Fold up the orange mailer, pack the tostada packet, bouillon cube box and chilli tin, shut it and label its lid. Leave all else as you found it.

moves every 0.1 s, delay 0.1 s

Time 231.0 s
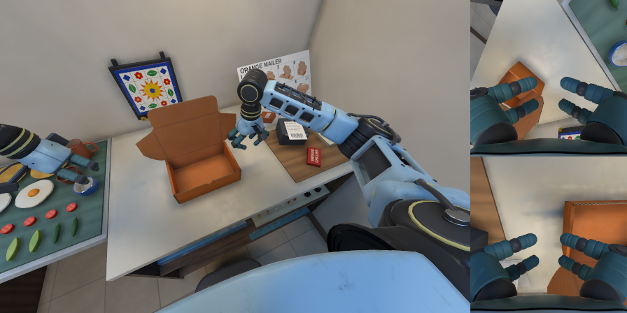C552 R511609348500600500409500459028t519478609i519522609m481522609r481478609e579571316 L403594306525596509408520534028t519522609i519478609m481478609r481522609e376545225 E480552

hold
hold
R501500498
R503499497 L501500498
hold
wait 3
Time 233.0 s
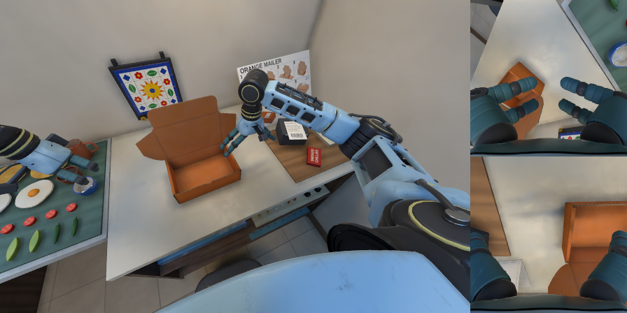C552 R512609348500600500409500459112t519405613i519592615m481594613r481407614e579571316 L403594305524597509408520534028t519522609i519478609m481478609r481522609e376545225 E480552

Lt500524520i500475521m500475521r500525521
Lt500537519i500467520m500467520r500533520
Lt500531511i500470512m500470512r500531512
Li500476503m500476503r500523503
Lt500508500r500513500
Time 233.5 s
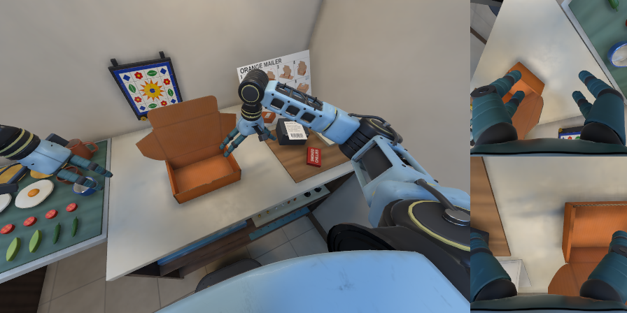C552 R512609348500600500409500459112t519405613i519592614m481594613r481406613e579571316 L403594305524597509408520534094t519558631i519447631m481447631r481553631e376545225 E480552

hold
Li500498500m500498500
B500497504
B499488517
B499474534
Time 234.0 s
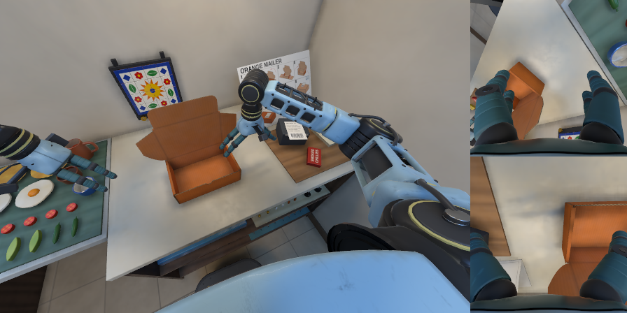C552 R512609348500600500409500459112t519405613i519592614m481594613r481406613e580571316 L403594305524597509408520534112t519566631i519434631m481434631r481566631e376545225 E480552

B500463549
B500457557
B499458556
B499464547
B500476533
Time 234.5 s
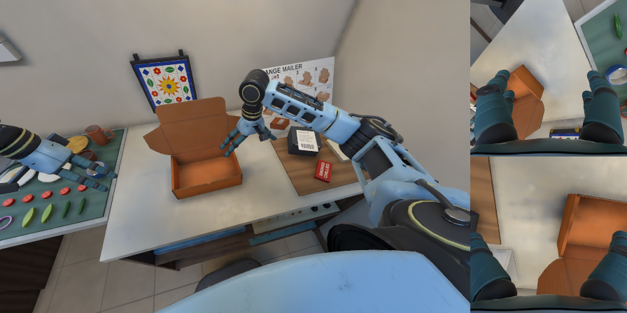C552 R511609348499600500409499459112t519405613i519592614m481594613r481406613e579571316 L403594306524597509408520534112t519566631i519434631m481434631r481566631e375545225 E480552

B500490515
hold
hold
R500499498
hold
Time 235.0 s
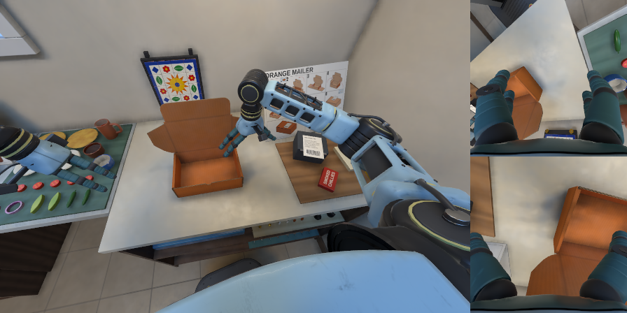C552 R512609347500600500409500459112t519405613i519592614m481594613r481406613e580571316 L403594305525597509408520534112t519566631i519434631m481434631r481566631e377545225 E480552

hold
L502499500
hold
hold
hold
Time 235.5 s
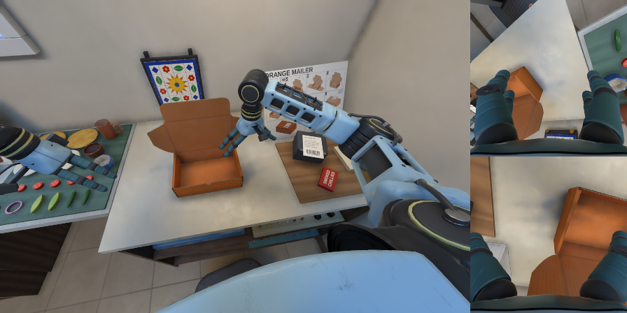C552 R511609348500600500409500459112t519405613i519592614m481594613r481406613e579571316 L403594305524597509408520534112t519566631i519434631m481434631r481566631e376545225 E480552

hold
E498500
E482500
E455500
E432500
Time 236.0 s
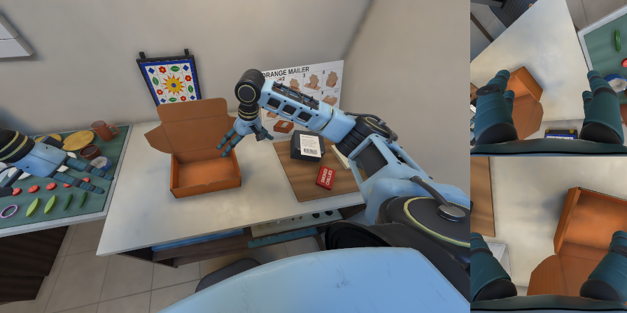C552 R507609348500600500410500456112t519405613i519592614m481594613r481406613e576571319 L400594302524597510407520531112t519566631i519434631m481434631r481566631e376545220 E478552

E426500
E444500
hold
hold
hold
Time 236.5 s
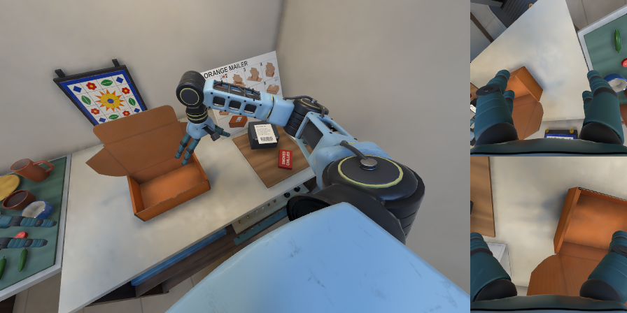C552 R472609345500600500427500431112t519405613i519592614m481594613r481406613e547571337 L384594269520597517402520502112t519566631i519434631m481434631r481566631e385545184 E461552

hold
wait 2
R509500503t500503502i500497502m500497502r500503502 Lt500498500i500503500m500502500r500498500
R519500508500501500500t500512508i500494504m500489508r500506504 Lt500488500i500512500m500512500r500488500
R532500514500502500500m500494504r500506504 Li500512500m500512500
R544501520500503500500t500505503i500494503m500494503r500506503 Lt500490500i500511500m500511500r500489500
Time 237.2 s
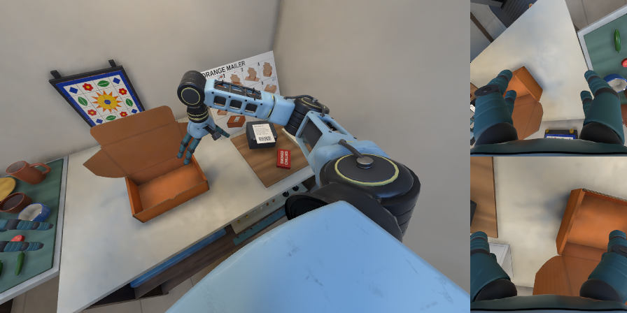C552 R474609346500600500428500431112t519412618i519588617m481588617r481411617e548570338 L384594268520597517402520501102t519559632i519441631m481440632r481560632e386545183 E460552

R557501526500504500500i500499501m500499500r500501501 Lt500490499i500511499m500511499r500490499
R568502531500505500500t500504503i500492505m500493505r500507505 Lt500490500i500511500m500511500r500489500
R575501534500505500500t500501500i500499500m500499500r500501500 Lt500490500i500511500m500511500r500489500
R578501536500505499500t500505503i500492505m500492505r500508505 Lt500489500i500512500m500512500r500488500
R579501536500505499500t500508504i500486507m500486507r500514507 Lt500489500i500512500m500512500r500489500
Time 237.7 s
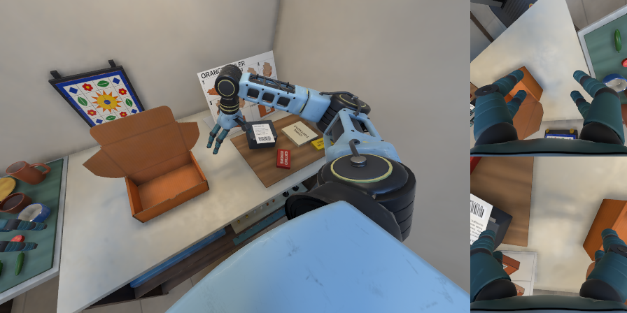C552 R498610358499600499424499435112t519418621i519582621m481582621r481418621e568566334 L384594268520597517402520501071t519543632i519457631m481456631r481544631e385545183 E460552

R579501536500505499500t500499500i500501499m500501499r500499499 Lt500489500i500512500m500512500r500489500
R579501536501505499500t500497498 Lt500488500i500512500m500512500r500488500
R579501536501505499500 Lt500489500i500512500m500512500r500488500
R579501536501505499500 Lt500496499i500506499m500506499r500494499
R579500536501505499500m500502499 Lt500486496i500521494m500521494r500479494
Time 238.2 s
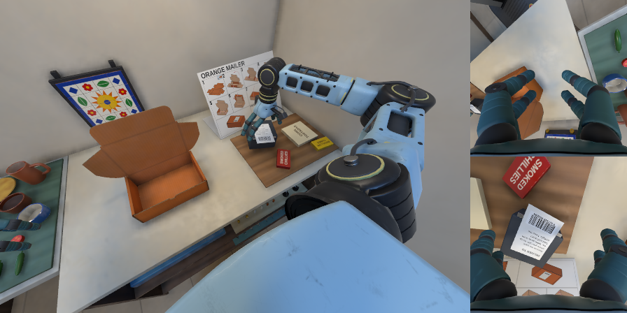C552 R530611373499600499420499441112t519418621i519581621m481581621r481418621e587554324 L383594268520597517402520501036t519526632i519473631m481473631r481528631e385545183 E460552

R579500536501505499500 Lt500495499i500506499m500506499r500494499
R579501536501505499500 Lt500488497i500516495m500517495r500483495
R579501536501505500500 Lt500505502i500493503m500493503r500506503
R577504535501505499500 Lr500507502
R567514530501505499500 Lt500507502i500490503m500490503
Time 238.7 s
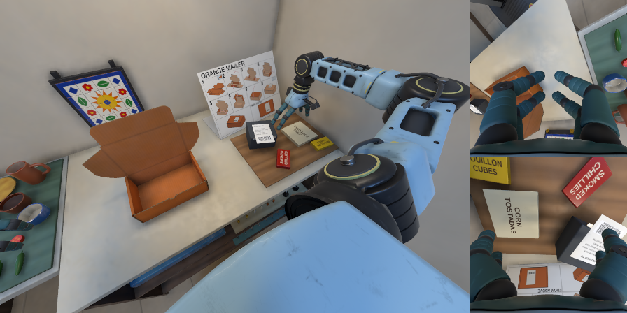C552 R558611387499600499416499445112t519418621i519582621m481583621r481418621e593548319 L383594268520597517402520501013t519516629i519487628m481487628r481514628e385545183 E460552

R553526523501504499500
R533536514
R517540506
R506535502
R500526499
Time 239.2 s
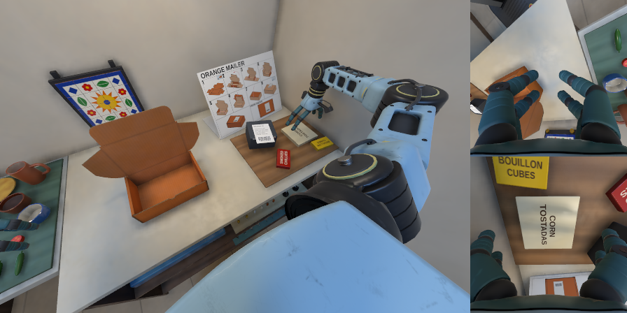C552 R578623396499600500414499450112t519418621i519582621m481583621r481418621e590552321 L383594268520597517402520501030t519523631i519477631m481477631r481523631e385545183 E460552

R499515498
R499507498
hold
hold
hold
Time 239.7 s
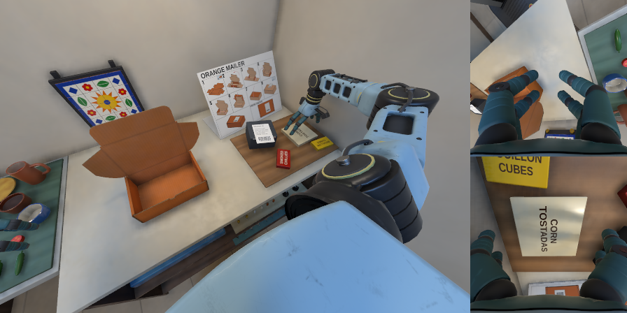C552 R578628396500600500414500450112t519418621i519582621m481583621r481417621e589554322 L383594268520597517402520501030t519523631i519477631m481477631r481523631e385545183 E460552

hold
hold
hold
R499499498 L499500498
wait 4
R499504500
R499511501
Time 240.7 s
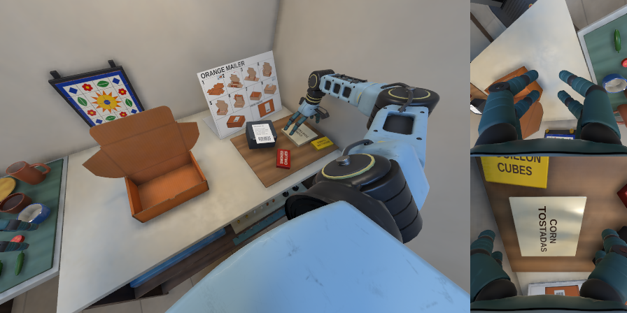C552 R578629396500600500414500450112t519418621i519582621m481583621r481417621e589554322 L383594268520597517402520501030t519523631i519477631m481477631r481523631e385545183 E460552

R499518501
R499522500
R499522499
R500519499
R500515498
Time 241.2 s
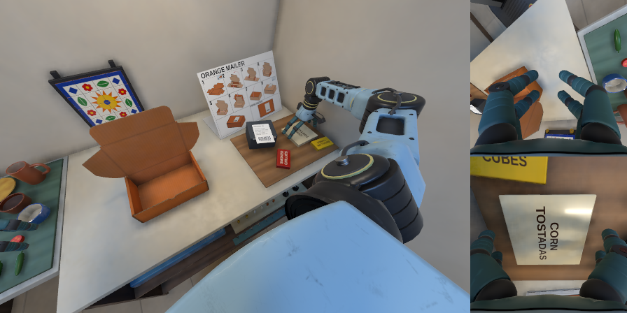C552 R577636397500600500414500450112t519418621i519582621m481583621r481417621e587558324 L383594268520597517402520501030t519523631i519477631m481477631r481523631e385545183 E460552

R501510499t500507505i500493505m500494505r500507505
R500506498t500513508i500487508m500488508r500513508
Ri500488508
Rt500508505m500493504r500509505
Rt500503501i500495502m500492503r500506502
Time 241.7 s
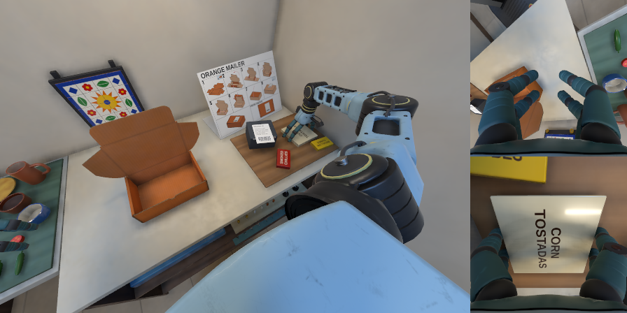C552 R578640397500600500414500450112t519427627i519573627m481574627r481427627e586560324 L383594268520597517402520501030t519523631i519477631m481477631r481523631e385545183 E460552

Rt500510503i500484505m500482506r500515505
Rt500517505i500473507m500472507r500526507
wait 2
R500497499
R500493499
R500484500
R500475499t500512504i500482505m500481506r500520506
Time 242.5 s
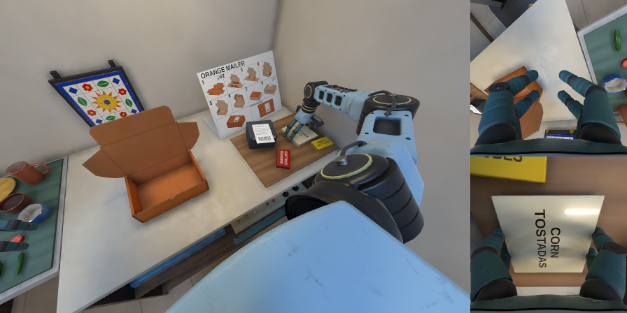C552 R577639397500600500414500450112t519431628i519569629m481569629r481430628e586560324 L383594268520597517402520501030t519523631i519477631m481477631r481523631e385545183 E460552

R500468498t500507503i500489504m500488504r500512504
R501467498t500508503i500488504r500513504
R500475498t500514505i500479506m500477506r500522506
Rt500515505i500477506r500524507
R500493499t500515505m500476507
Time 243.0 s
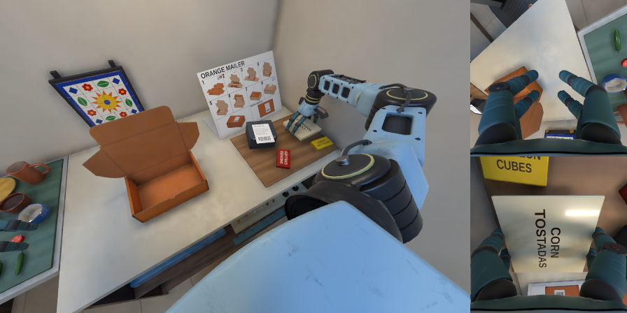C552 R577628397500600500414500450112t519430628i519569628m481569629r481430628e588555323 L383594268520597517402520501030t519523631i519477631m481477631r481523631e385545183 E460552

Ri500476506m500475506
Rt500512504i500481506m500479506r500519506
Rt500508502i500487504m500486504r500513504
R500497498t500510503i500485505m500484505r500516505
R500485498t500515505i500477506m500476506r500523506
R498471498t500513505i500479506m500478506r500521506
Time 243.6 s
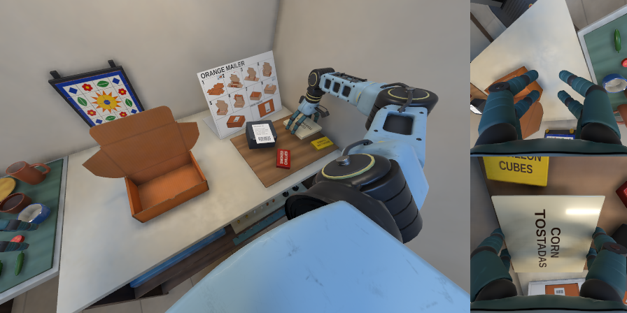C552 R578627397500600500414500450112t519431628i519569628m481569629r481430628e589555323 L383594268520597517402520501030t519523631i519477631m481477631r481523631e385545183 E460552

R490456494t500512505i500481506m500480506r500519506
R478451487t500511504m500481506r500518506
R458461477t500512504m500480506
R440478467t500514504i500478506m500477506r500522506
R428492460t500515504i500477506m500476506r500523506
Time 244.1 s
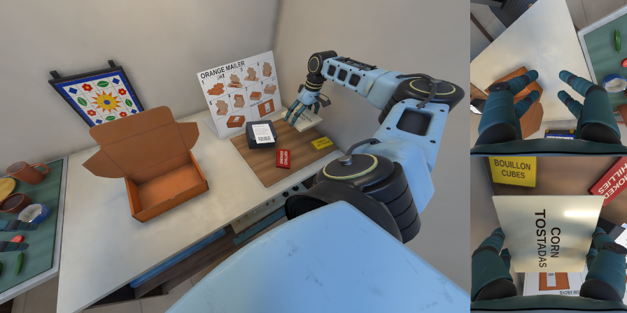C552 R569612393500600501414501450112t519431628i519569628m481569629r481430628e591549320 L383594268520597517402520501030t519523631i519477631m481477631r481523631e385545183 E460552

R422499457
R420501456t500513504i500479506m500478506r500521506
R419502456t500511504i500481505m500480506r500518505
R419502456t500508503i500486504m500484505r500514504
R419501456499499501500m500485505r500513504e476527522
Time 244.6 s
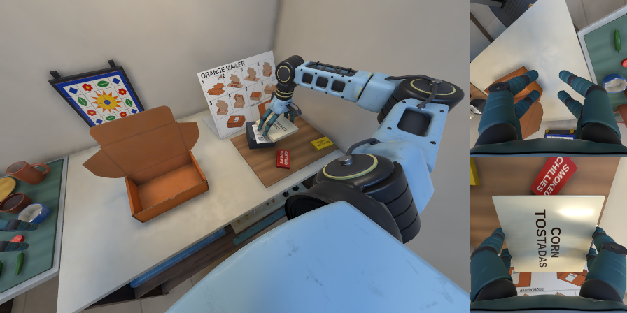C552 R538612376501600501414501450112t519431628i519569628m481569629r481431628e591549320 L383594268520597517402520501030t519523631i519477631m481477631r481523631e385545183 E460552

R419501456e467530525
R419501457t500511504i500483505m500482505r500517505e459531527
R419501457t500512504i500482505m500481505r500518505e452532527
R419501457i500481506m500480506e446532525
R420500456t500508503i500488504m500487504r500512504e439531522
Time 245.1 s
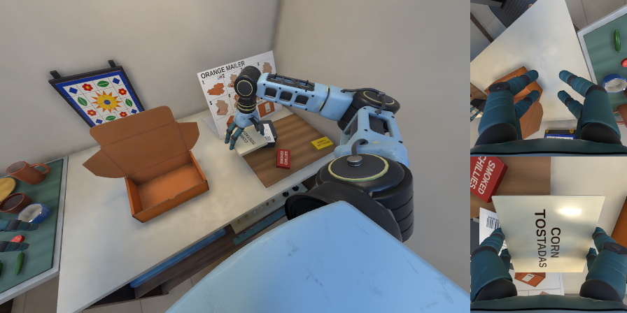C552 R506613359501600500414501449112t519431628i519569628m481569628r481430628e579561329 L383594268520597517402520501030t519523631i519477631m481477631r481523631e385545183 E460552

R421498455t500505502i500493503m500492503r500507503e433528518
R421496455t500502501i500497502m500496502r500503502e428522514
R421496455t500504502i500494503m500493503r500505503
R422496454t500511504i500483505m500483505r500516505
R422496454t500516505i500475507m500475507r500524507e422502499 L501499499
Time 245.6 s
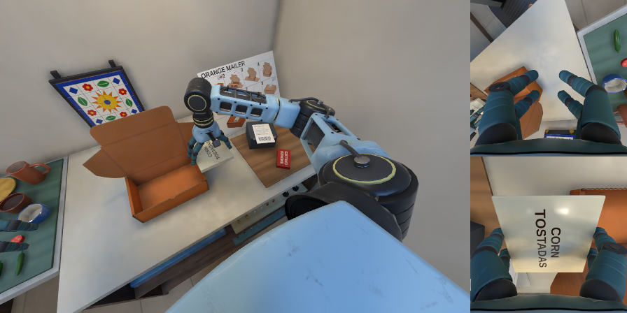C552 R474612342501600500414501449112t519429628i519571628m481571628r481429628e552571337 L383594268520597517402520501030t519523631i519477631m481477631r481523631e385545183 E460552

R422496454t500516505m500475507r500524506e422494494
R424500456i500476506
R436519464t500513505i500479506m500478506r500520506
R451541473t500510504i500484505m500483505r500515505
R471557485t500506502i500490503m500489504r500509503
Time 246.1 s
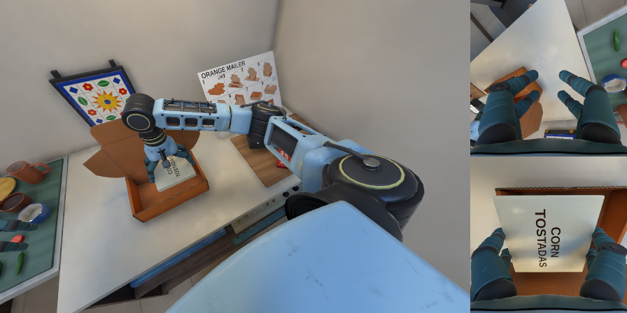C552 R445614325501600500414501449112t519431629i519569629m481569629r481431628e521571334 L384594268520597517402520501030t519523631i519477631m481477631r481523631e386545183 E460552

R486562494t500511504i500483505m500482506r500516505
R496556500t500515504i500478506m500477506r500522506
R500546502t500516505i500477506m500476506r500523506
R502532501i500477506m500476506
R502521501t500511504i500483505m500483505r500516505
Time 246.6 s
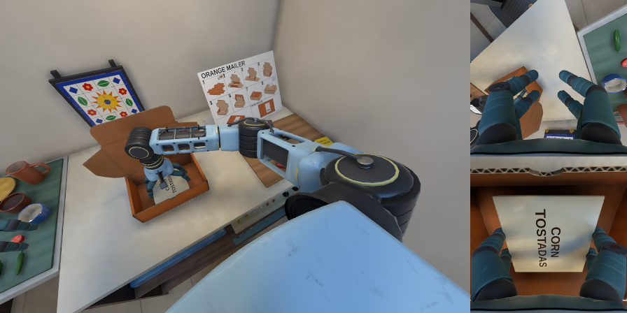C552 R438635323501600500414501449112t519431628i519569628m481569629r481431628e514579327 L384594268520597517402520501030t519523631i519477631m481477631r481523631e386545183 E460552

R502511501t500503501i500495502m500494502r500505502
Rt500499500i500501499m500501499r500499499
Rt500497500i500503498m500503498r500497498
Rt500496499i500505497m500504497r500495497
Rt500490494i500511494m500509495r500489494
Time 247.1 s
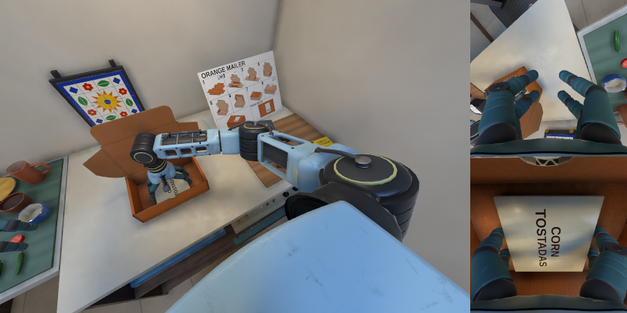C552 R438640323500600500414500449112t519428628i519572627m481572627r481428627e515581327 L384594268520597517402520501030t519523631i519477631m481477631r481523631e386545183 E460552

Rt500493495i500509495m500508495r500492495
Rt500497497i500503498m500503498r500497498
Ri500497502m500499501r500502502
Rt500502501r500503502
Ri500498502
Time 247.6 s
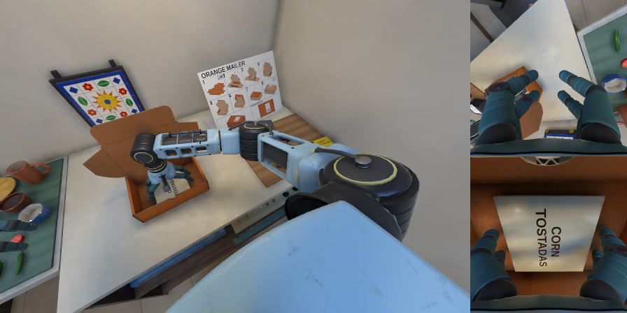C552 R438640323500600500414500449112t519422623i519578623m481578623r481422624e515581327 L384594268520597517402520501030t519523631i519477631m481477631r481523631e386545183 E460552

hold
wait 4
R503500501r500499500
hold
hold
hold
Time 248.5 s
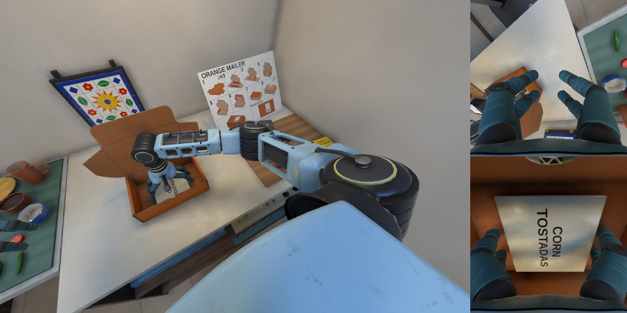C552 R439640323500600500414500449112t519423624i519577625m481577624r481423624e515581327 L384594268520597517402520501030t519523631i519477631m481477631r481523631e386545183 E460552

hold
R502490499
R502479499
R502463499
R504451499t500505503i500492504m500494503r500507504e499480509
R508437501t500511507i500486507m500488507r500513507
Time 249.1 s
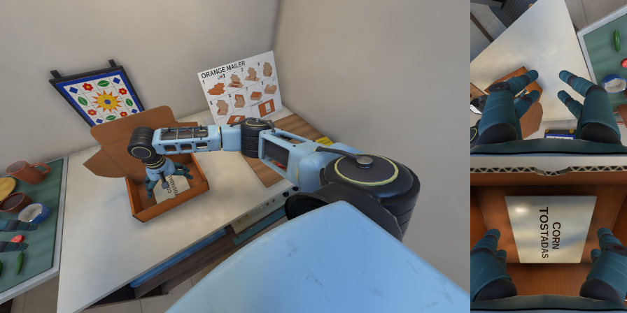C552 R439633323500600500414500449112t519423624i519577625m481577625r481423624e516580328 L384594268520597517402520501030t519523631i519477631m481477631r481523631e386545183 E460552

R517431505i500487506r500513506
R537444516t500510504i500489503m500490504r500512504
R557465529t500512501i500488501m500489501r500510501
R572485538t500513500i500487500m500487500r500513500
R579496542t500512500i500488500m500488500r500512500
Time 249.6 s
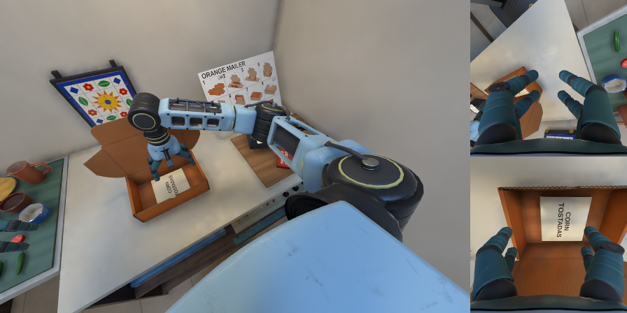C552 R448613327499600500414499449107t519438631i519561631m481563631r481438631e524572335 L384594268520596517402520501030t519523631i519477631m481477631r481523631e386545183 E460552

R581501543t500511500i500489500m500488500r500512500
R581503543t500504501i500495501m500495501r500505501
R582504543t500510501i500485501m500485501r500514501
R583503541500502499500t500502500i500497500m500497500r500503500
R585502536500512499500t500508500i500488500m500488500r500512500
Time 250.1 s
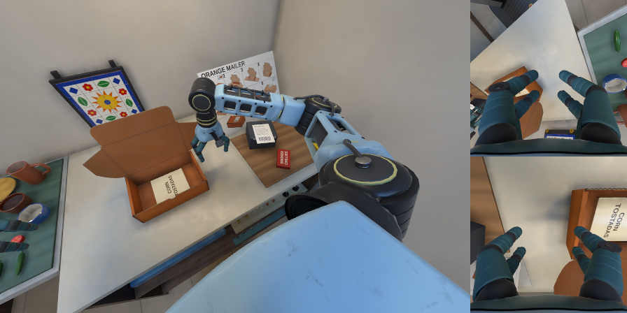C552 R482613346499600500414499449072t519455632i519543632m481545632r481456632e555569337 L383594268520597517402520501030t519523631i519477631m481477631r481523631e385545183 E460552

R587500531500523499500t500498499i500504499m500503499r500497499
R589499526500532499500
R589498523500537499500
R589498521500539499500
R589498520500540499500m500501500
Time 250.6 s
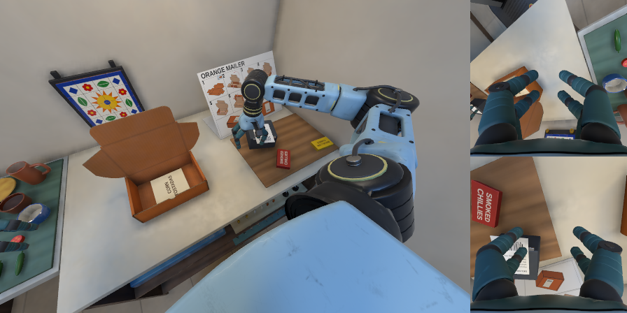C552 R516613359499600500402499482074t519454631i519545631m481545631r481455631e584557327 L383594268520597517402520501030t519523631i519477631m481477631r481523631e385545183 E460552

R589497520500540499500i500501500e535461460
R589497520500540499500e528469462
R589497520500540499500e521474466
R589498519500540499500e516478470
R589498519500540499500
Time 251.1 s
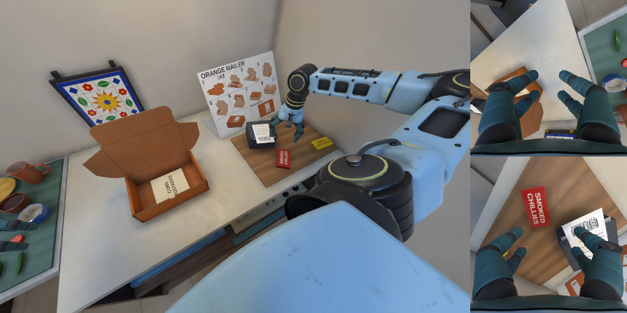C552 R552613368499600500407499538076t519454631i519546631m481546631r481454631e599541311 L383594268520597517402520501030t519523631i519477631m481477631r481523631e385545183 E460552

R589498519500540499500
R589497520500540499500
R587499519500539499500
R577510516500535499500
R564523513501529499500
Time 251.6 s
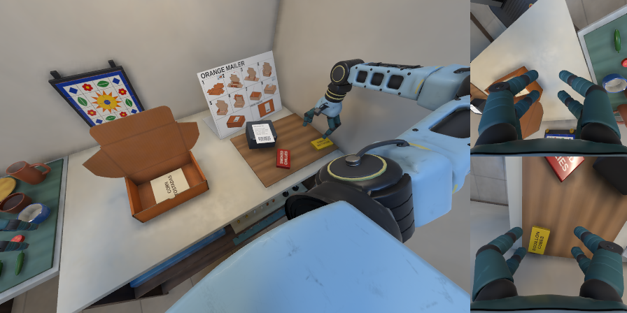C552 R587612376499600499441500581076t519454631i519546631m481546631r481454631e602536304 L383594268520597517402520501030t519523631i519477631m481477631r481523631e385545183 E460552

R541534508501519499500
R522539504
R508535501
R501527499
R499516499
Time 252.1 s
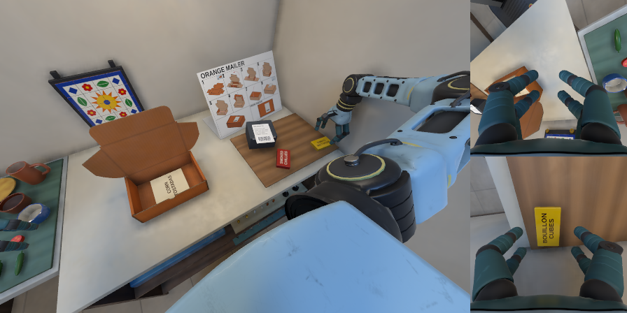C552 R601625379499600500460500592076t519454631i519546631m481546631r481454631e600541308 L383594268520597517402520501030t519523631i519477631m481477631r481523631e385545183 E460552

hold
hold
hold
hold
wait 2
R499499498
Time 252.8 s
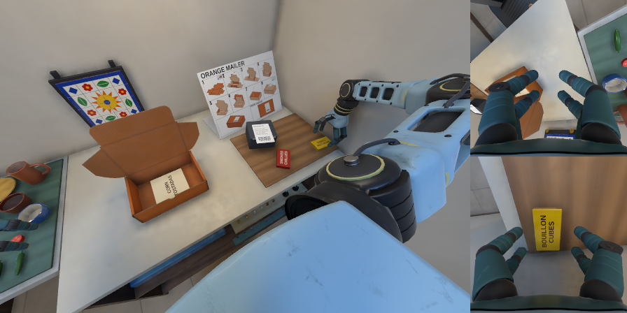C552 R601628379500600500460500592076t519454631i519546631m481546631r481454631e599542309 L383594268520597517402520501030t519523631i519477631m481477631r481523631e385545183 E460552

R498499497
hold
R499499498
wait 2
R497505497
R495511495
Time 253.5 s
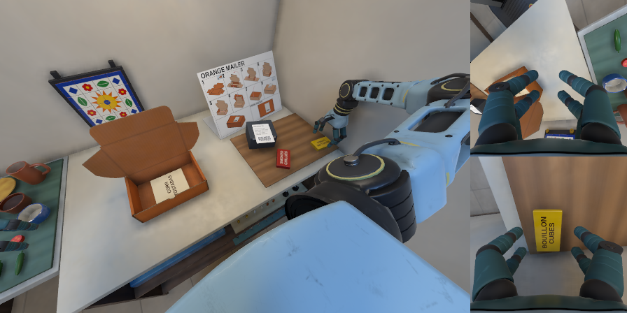C552 R600628379500600500460500592076t519454631i519546631m481546631r481454631e600542309 L383594268520597517402520501030t519523631i519477631m481477631r481523631e385545183 E460552

R495515495
R497517496
R498517498
R500516498
R500513499
